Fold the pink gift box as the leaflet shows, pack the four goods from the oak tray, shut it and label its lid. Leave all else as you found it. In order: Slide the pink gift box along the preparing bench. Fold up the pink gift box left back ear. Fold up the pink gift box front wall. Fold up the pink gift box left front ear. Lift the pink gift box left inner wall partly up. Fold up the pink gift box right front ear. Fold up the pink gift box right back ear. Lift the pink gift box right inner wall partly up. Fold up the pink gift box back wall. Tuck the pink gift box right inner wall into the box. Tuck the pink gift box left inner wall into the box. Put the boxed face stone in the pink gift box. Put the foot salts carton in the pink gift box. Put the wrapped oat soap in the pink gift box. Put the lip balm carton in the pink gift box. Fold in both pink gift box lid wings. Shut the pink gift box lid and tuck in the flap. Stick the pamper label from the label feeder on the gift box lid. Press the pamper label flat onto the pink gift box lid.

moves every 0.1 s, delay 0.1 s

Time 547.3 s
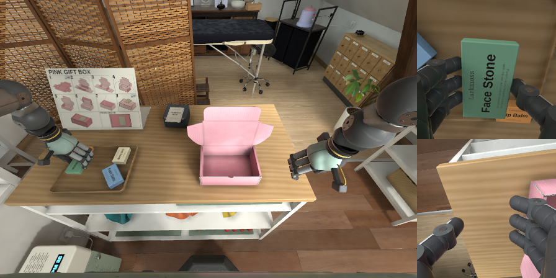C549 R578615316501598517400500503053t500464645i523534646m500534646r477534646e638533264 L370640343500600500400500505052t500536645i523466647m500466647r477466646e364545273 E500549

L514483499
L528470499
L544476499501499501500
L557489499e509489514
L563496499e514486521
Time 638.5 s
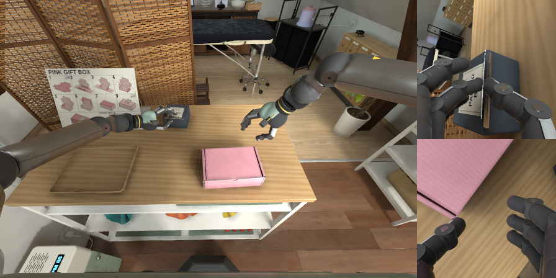C549 R543615359458589517432457559048t500466645i523532647m500531647r477531646e623538290 L456636401576537553495585447000t500503642i523473647m500490644r477472647e382578292 E500549

hold
L501498499
L501490500
L501480503
L501474506
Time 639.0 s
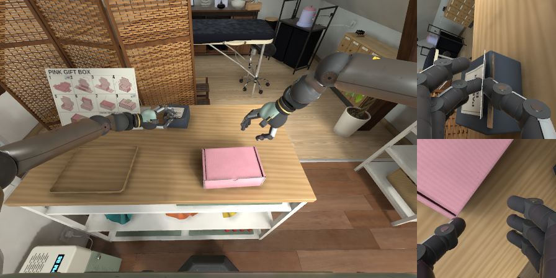C549 R543615359458589517432457560048t500466645i523532647m500531647r477531646e623538290 L456632401576537553495585447000t500503642i523473647m500490644r477472647e381576292 E500549

L501471509
L501469513
L502468517
L503468524
L503470528
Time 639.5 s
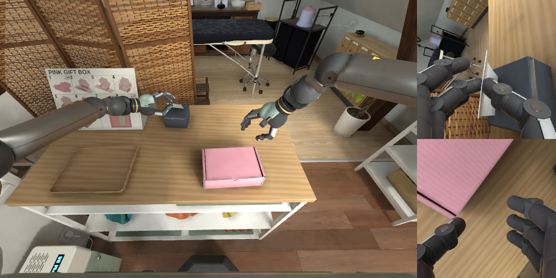C549 R543615359458589517432457559048t500466645i523532647m500531647r477531646e623538290 L457618409576537553495585447000t500503642i523473647m500490644r477472647e383571295 E500549

L502481519
L501493506
hold
hold
hold
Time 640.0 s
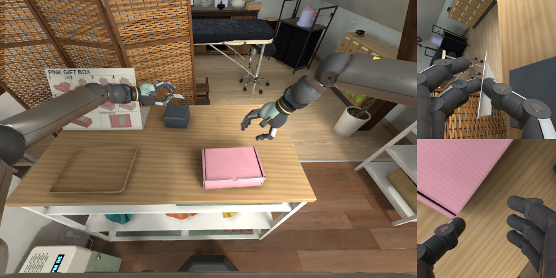C549 R543615359458589517432457559048t500466645i523532647m500531647r477531646e623538290 L457612415576537553495585447000t500503642i523473647m500490644r477472647e388567301 E500549

L517500480500499500500e490499491
L533500461500498500500
L540500452500498500500
L540499452500498500500
L540500452500498500500
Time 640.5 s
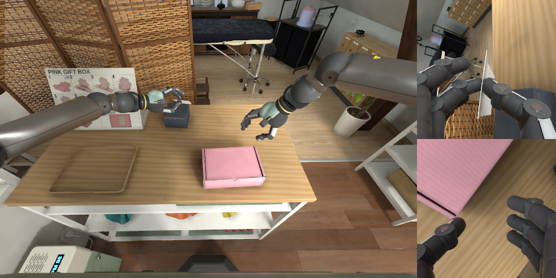C549 R543615359458589517432457559048t500466645i523532647m500531647r477531646e623537290 L470611400575537555496585447000t500503642i523473647m500490644r477472647e381568295 E500549

L540500453500498500500
L539501455500498500500e498505496
L540500454500498499500e501506499
L540500453500498499500e504508502
L539500454500498500500e507510505
